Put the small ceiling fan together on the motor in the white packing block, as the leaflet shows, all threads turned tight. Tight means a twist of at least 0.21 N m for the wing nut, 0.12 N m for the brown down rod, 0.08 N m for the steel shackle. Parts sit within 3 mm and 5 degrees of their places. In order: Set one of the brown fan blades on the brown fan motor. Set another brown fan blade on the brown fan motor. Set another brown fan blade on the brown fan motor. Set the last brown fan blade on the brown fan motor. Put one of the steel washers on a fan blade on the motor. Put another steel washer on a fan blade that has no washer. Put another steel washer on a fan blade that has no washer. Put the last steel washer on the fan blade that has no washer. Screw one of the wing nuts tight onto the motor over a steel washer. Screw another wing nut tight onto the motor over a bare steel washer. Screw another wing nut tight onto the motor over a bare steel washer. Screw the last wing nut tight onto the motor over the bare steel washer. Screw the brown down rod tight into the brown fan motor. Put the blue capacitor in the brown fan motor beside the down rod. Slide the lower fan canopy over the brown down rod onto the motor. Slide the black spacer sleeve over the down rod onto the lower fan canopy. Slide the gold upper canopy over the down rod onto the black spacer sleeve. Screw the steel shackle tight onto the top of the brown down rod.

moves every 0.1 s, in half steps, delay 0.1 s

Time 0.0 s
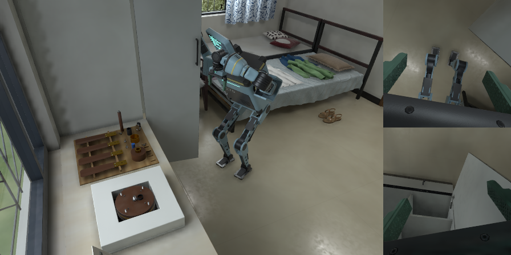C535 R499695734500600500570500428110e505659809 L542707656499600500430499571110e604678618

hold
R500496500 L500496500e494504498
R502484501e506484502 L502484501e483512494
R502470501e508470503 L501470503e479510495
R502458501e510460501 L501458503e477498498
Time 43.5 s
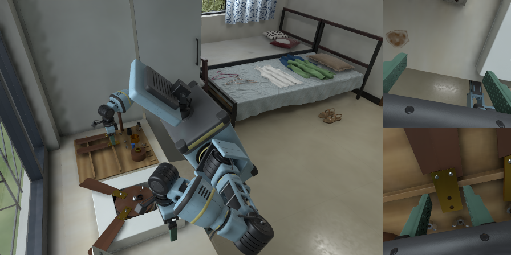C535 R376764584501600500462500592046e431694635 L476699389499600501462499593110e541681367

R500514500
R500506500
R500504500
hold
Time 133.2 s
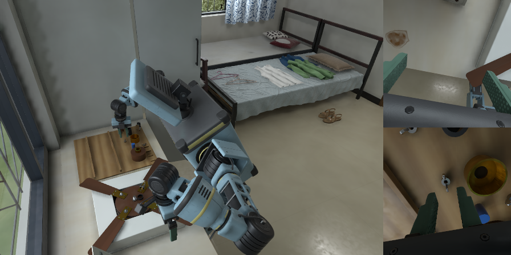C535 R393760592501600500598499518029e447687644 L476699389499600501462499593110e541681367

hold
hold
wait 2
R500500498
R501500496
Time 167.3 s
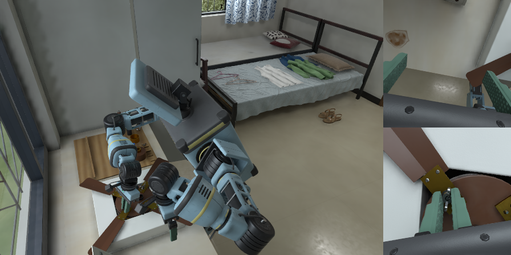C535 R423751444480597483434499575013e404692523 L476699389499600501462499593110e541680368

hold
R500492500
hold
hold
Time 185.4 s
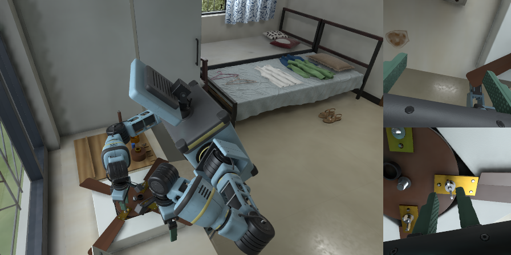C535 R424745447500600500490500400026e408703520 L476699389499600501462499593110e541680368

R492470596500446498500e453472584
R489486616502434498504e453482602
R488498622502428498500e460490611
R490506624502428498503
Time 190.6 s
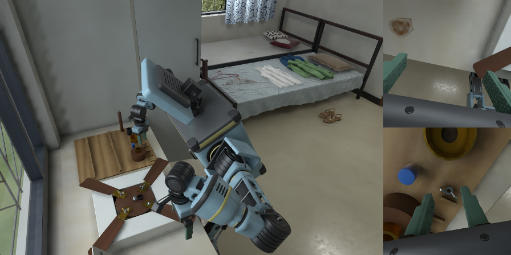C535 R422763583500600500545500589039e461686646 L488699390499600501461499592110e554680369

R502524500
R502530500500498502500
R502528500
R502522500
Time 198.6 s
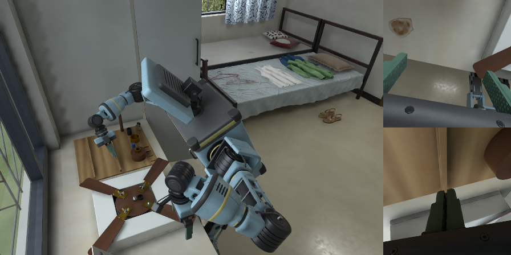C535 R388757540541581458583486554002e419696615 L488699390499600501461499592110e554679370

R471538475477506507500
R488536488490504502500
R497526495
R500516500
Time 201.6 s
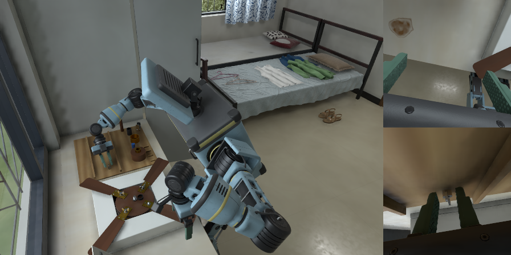C535 R381769535534573441586500550025e418703612 L488699390499600501461499592110e554680369

R500470498519500511500
R503470496533498519504
R505480495550498530500
R503490492561500536500
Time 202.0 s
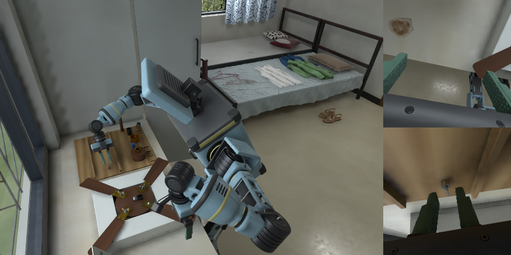C535 R381763534528583452586500551028e418698613 L488699391499600501461499592110e554680369

R501498494561500536500e467456448
R499502496552500532500
R498504498533500521500
R500506500517502511500
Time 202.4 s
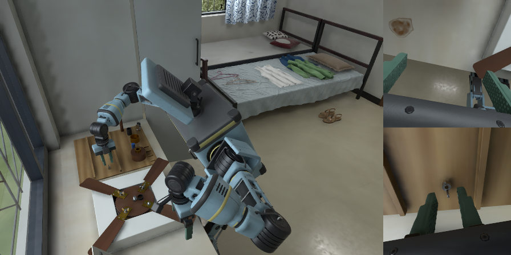C535 R382762532505600492586500551029e412689604 L488699390499600501461499592110e554680369

R500504502508502503500
R500502500502500500500
hold
hold
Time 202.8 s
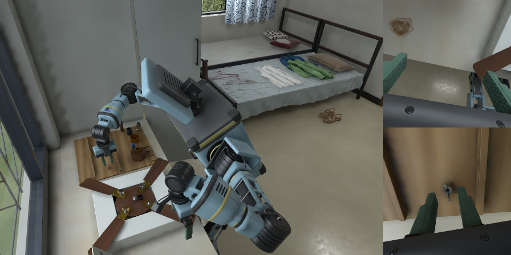C535 R382763532500600500586500550029e411689601 L488699390499600501461499592110e554680370

R500506500500496500500
R502514498500492500496
R503524496500488500500
R503530496500488500500
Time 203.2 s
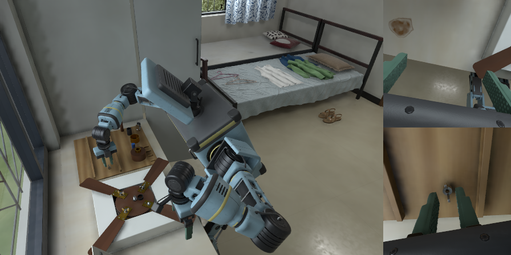C535 R382765532500600500584500554025e410689601 L488699390499600501461499592110e554680370

R500530498500492500500
R500524498500496500500
R500516500500498500500
R500508500
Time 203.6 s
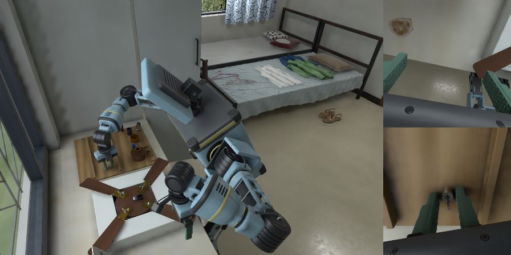C535 R382771532500600500581500558025e410692599 L488699390499600501461499592110e554680370

hold
R500502500500500500481
hold
hold
hold
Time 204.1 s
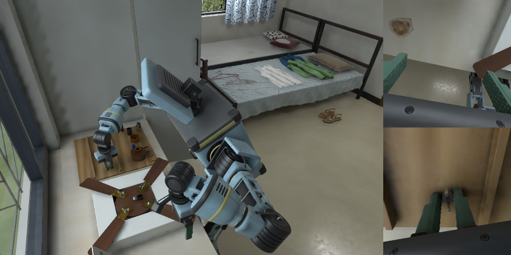C535 R382772532500600500581500559014e410693599 L488699390499600501461499592110e554680370

hold
hold
R507490497502496500500
R514476490502492500500
R525454469500480500500e494476487
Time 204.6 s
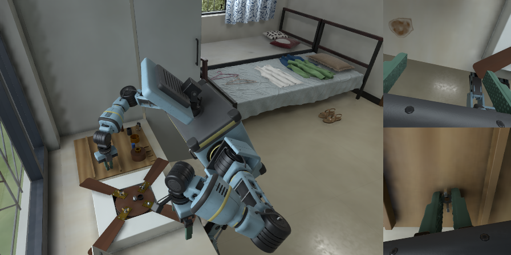C535 R383771532500600500580500560014e410692599 L488699390499600501461499592110e554680369

R542442450500466498500e490468474
R556434436500454498500e486468459
R564434427500446500500e485472453
R569442422500442500500e483474439
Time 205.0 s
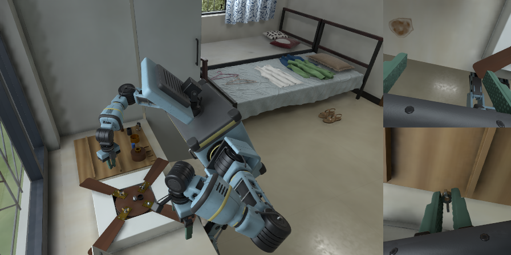C535 R391759521500600500564500577014e408686594 L488699390499600501461499592110e554680370

R569448420500442500500e485472429
R572460416500440498500e486478417
R574470412500438498500e490484409
R576478411500438500500e494486406
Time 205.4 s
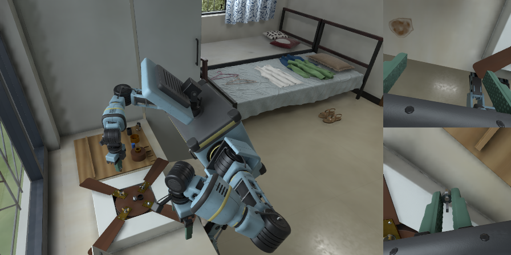C535 R406748503500600500524500597014e405680579 L488699390499600500461499592110e553680369

R579480409500436500500e502486397
R579484409500434500500
R577486409500436498500
R577494409500436498500
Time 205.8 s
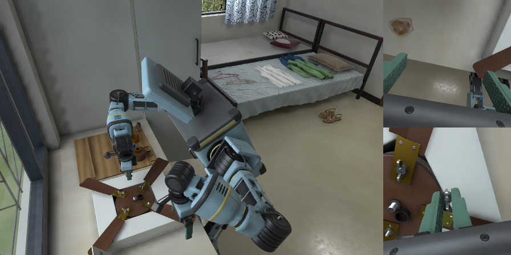C535 R424743483499600501475499597014e405678556 L488699390499600500461499592110e554679370

R577498409498436500500e531500391
R576506413498438500500
R569512422500444500500
R547516443500458500500
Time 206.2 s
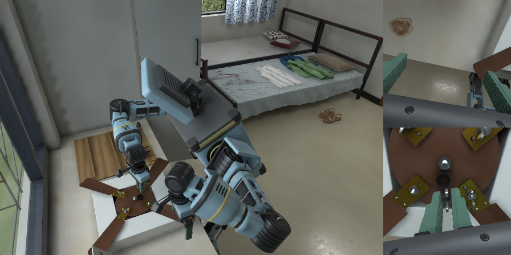C535 R441743463500600501433499574014e411679533 L488700390499600501461499592110e554680369

R529520466498474500500
R513516484498488500500
R503510496
R500506500
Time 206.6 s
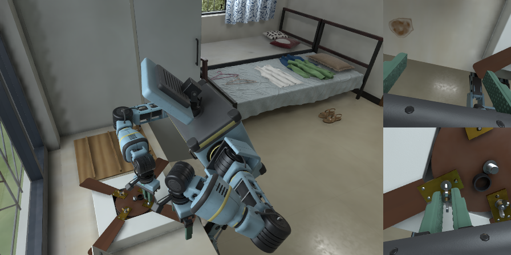C535 R448746454499600500418499557014e416682523 L488699390499600501461499592110e554680369

hold
hold
hold
R500502500
R498506498
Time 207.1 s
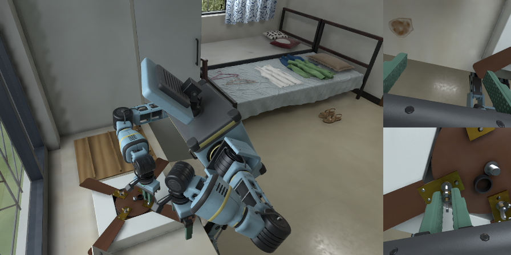C535 R448747454499600500418499557014e416683523 L488699390499600501461499592110e554680369

R498510498
R500510498
R500510500
R500510500
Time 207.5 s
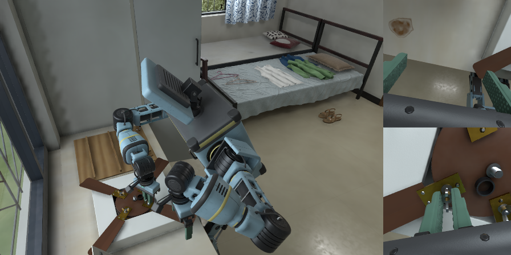C535 R448749454499600500418499557014e416684523 L488699390499600501461499592110e554680369

R500510500
R500508500e500500500
R500508500e500500500
R500508500e500502500
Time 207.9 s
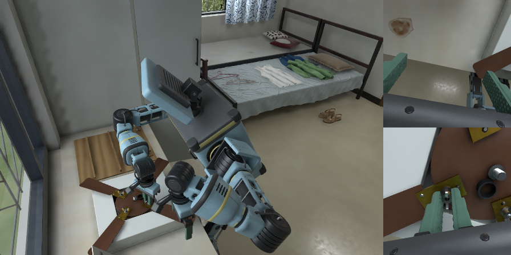C535 R448751454499600500418499557014e416685523 L488699390499600501461499592110e554680369

R500510500e500504500
Re500502500
hold
hold
R500504500500536500500
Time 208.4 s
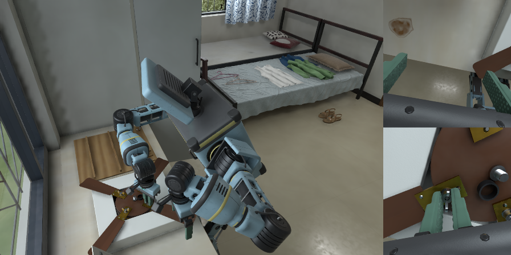C535 R448752454499600500418500557013e416685523 L488699390499600501461499592110e554680369

R500504500500572500500
R498504500500584500500e500498500
R498504500500584502500
R498504500500586502500
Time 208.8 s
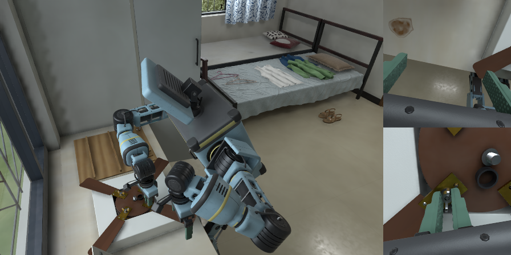C535 R448752454500600500448500585013e416685522 L488699390499600501461499592110e554680369

R498504502500580502525e500494502
R498504502500552500500
hold
hold
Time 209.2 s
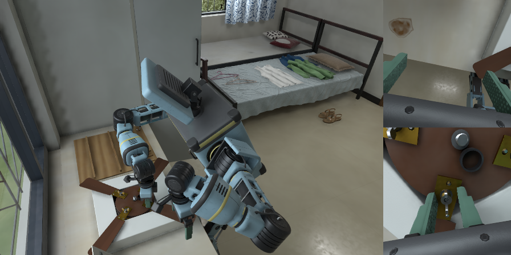C535 R448753454500600500499499600037e416684522 L488699390499600501461499592110e554680369

R502498498
R507490493
R512482488498500500500
R521486483
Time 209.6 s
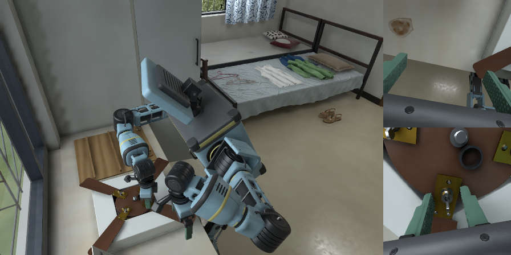C535 R449752453500600501500499600038e417684522 L488699390499600501461499592110e554680369

R529496482
R524500475
R510500471
R494500471
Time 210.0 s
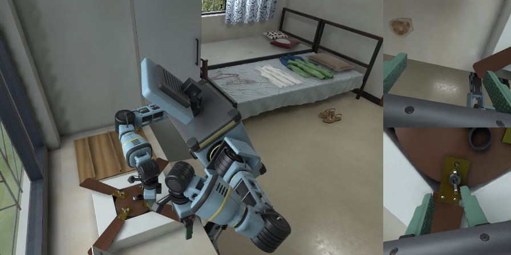C535 R454750449500600500500500600038e420684517 L488699390499600501461499592110e554680369

R482500473
R469500479
R461500490
R459500502
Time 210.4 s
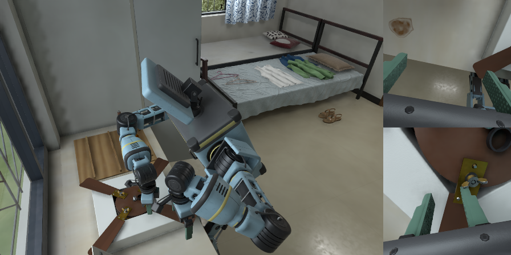C535 R450750444500600500500500600039e422685514 L488699390499600501461499592110e554680369

R462500512e485494520
R474502522e482494526
R487500530e482492528
R501500533
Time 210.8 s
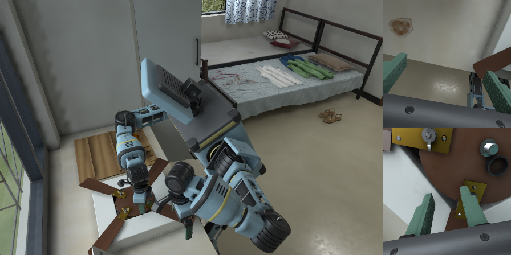C535 R443750446501600500500500600038e419685518 L488699390499600501461499592110e554680369

R512500530
R527502522
R537500512
R542500500
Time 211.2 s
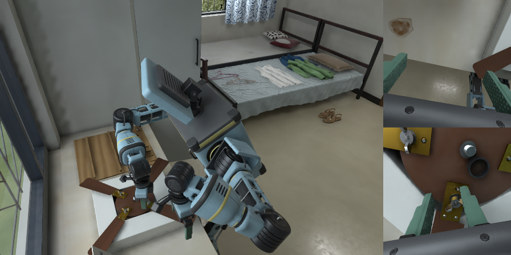C535 R445750452500600499500501600038e416684522 L488699390499600501461499592110e554680369

R540500490
R529500480
R518500472
R505500470
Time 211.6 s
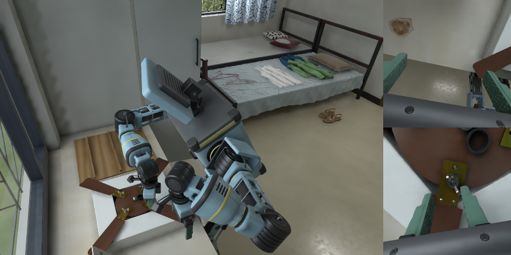C535 R453750450500600500500500600038e419684518 L488699391499600501461499592110e554680369

R490500470
R475500476
R464500482e503496496
R460500496
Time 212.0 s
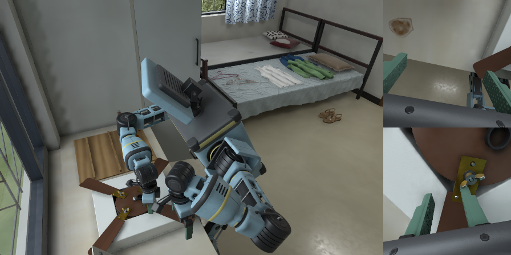C535 R451750444500600500500500600038e422685515 L488699390499600501461499592110e554680370

R459500506
R467502519500500500500
R480500527
R493500531
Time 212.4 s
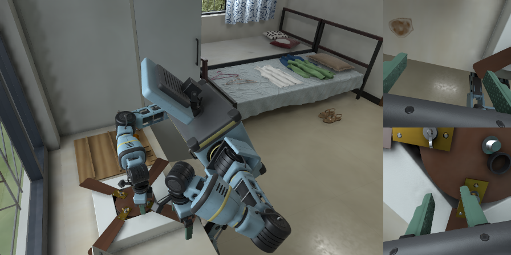C535 R444750445501600500500500600038e419685518 L488699390499600501461499592110e554680369

R505500531
R520502525
R534500517
R540500506
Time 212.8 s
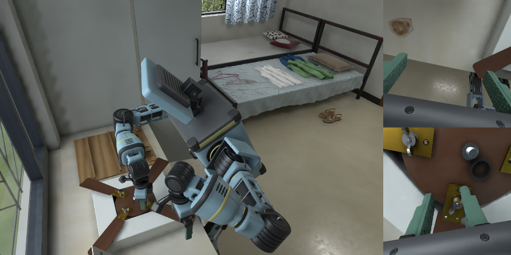C535 R444750451500600500500500600038e416684522 L488699390499600501461499592110e554680370

R541500496
R535500485
R526500476e521496471
R511500469
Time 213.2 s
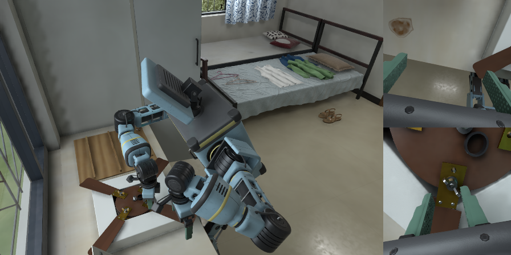C535 R452750451500600500500500600038e418685519 L488699391499600501461499592110e554680370

R497500469
R482500473
R469500479
R461500490
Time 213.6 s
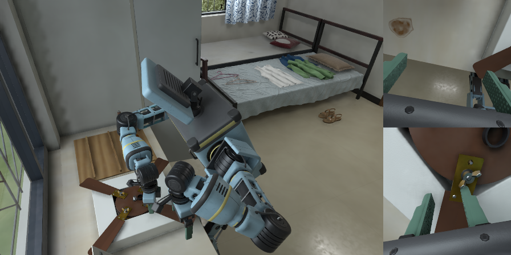C535 R452751445501600500500500600038e422685515 L488699390499600501461499592110e554680370

R460500500
R464502513
R472502522
R487500530
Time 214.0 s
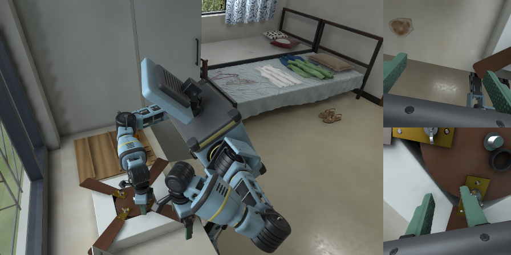C535 R444751445501600500500500600038e420685517 L488699390499600501461499592110e554680369

R499500532e484490524
R514500528
R527500524
R536500514
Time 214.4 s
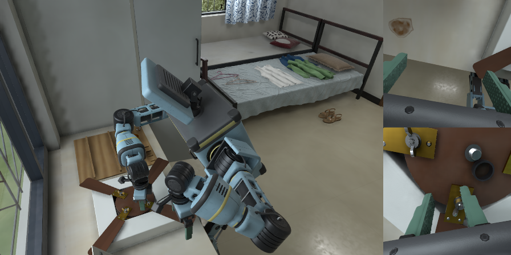C535 R444751451500600500500500600038e417684522 L488699390499600501461499592110e554680369

R540500502
R540500488
R532500479
R518500472
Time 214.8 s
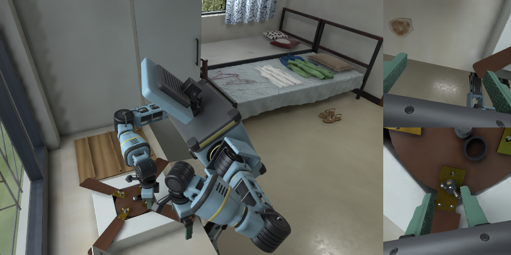C535 R452751451500600500500500600038e418684520 L488699391499600501461499592110e554680370

R505500470
R488500470
R476500474e507498491
R466500485e500496500
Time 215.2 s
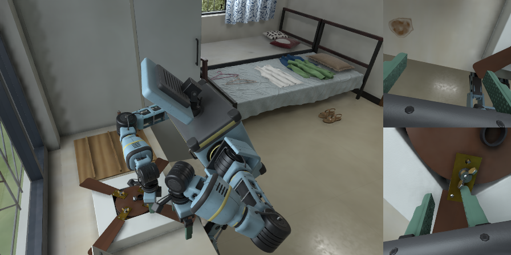C535 R453751446501600500500500600039e422685515 L488699391499600501461499592110e554680370

R460500496
R458500508
R465500515
R480492511
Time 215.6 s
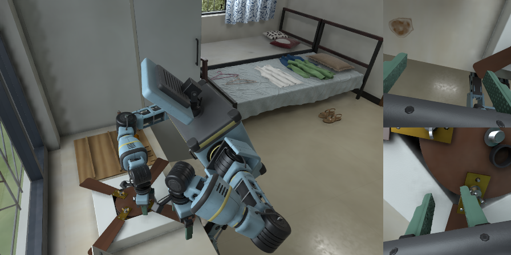C535 R445751444501600500500500600038e420685516 L488699390499600501461499592110e554680369

R495484503500500500490
R507480507
R513482520500500500485
R523492538
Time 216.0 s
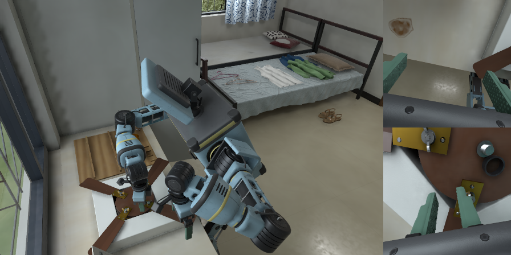C535 R443748446501600500500500600028e419684519 L488699390499600501461499592110e554680369

R527502547500500500496
R519512531e492496513
R506518511
R502514500
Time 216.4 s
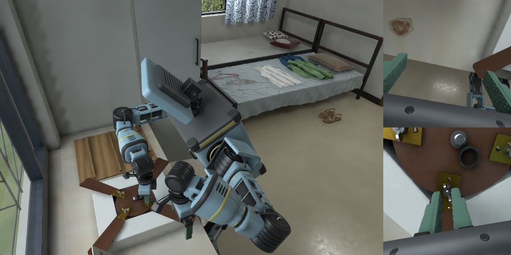C535 R448748454500600499500501600014e416682523 L488699391499600501461499592110e554680370

hold
R500500500
R500500500500500500486
R500500500
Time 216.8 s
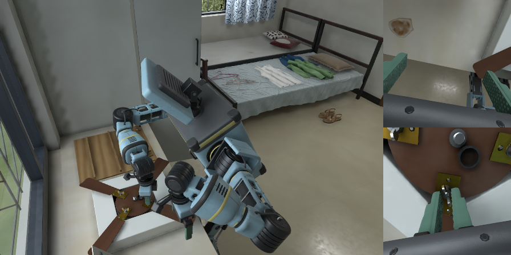C535 R448750454501600500500500600014e416683523 L488699390499600501461499592110e554680369

hold
hold
hold
hold
R500500502500542500500
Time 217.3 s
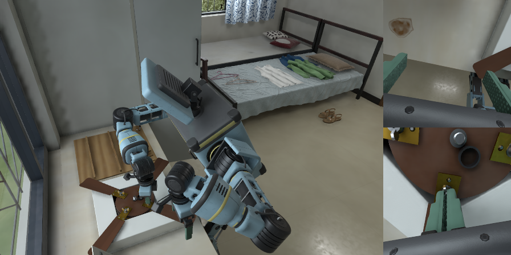C535 R448750454500600500500500600003e416683523 L488699390499600501461499592110e554680369

R500500502500586500500
R500500502500602502500e503494496
R500500502500604502500
R500500502500604502500e502488498
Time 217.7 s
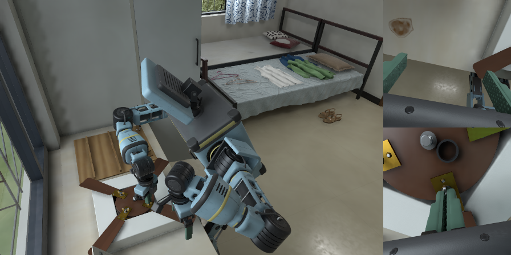C535 R448750454500600499557500582003e416683523 L488699390499600501461499592110e554680369

R500500502500602500500
R500500502500602500500
R500500502500602502500e502490498
R500500502500602502500
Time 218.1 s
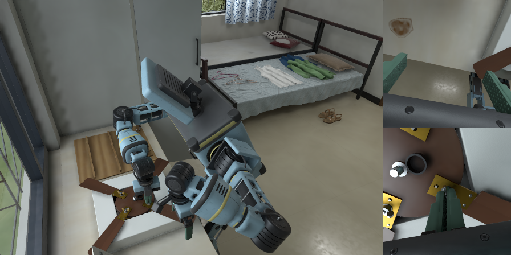C535 R448750454500600499598500519003e416682523 L488699390499600501461499592110e554680370

R500500502500600502500
R500500502500588500500e502490498
R500500502498570500500
R500500502500552502500
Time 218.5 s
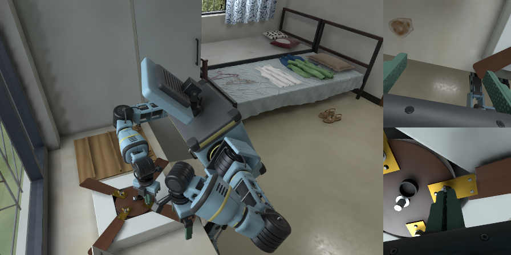C535 R448750454500600500588500452003e417679522 L488699390499600501461499592110e554680370

R500500502500538502500
R500500502500526500500
R500500502500516500500
R500500502500508500500
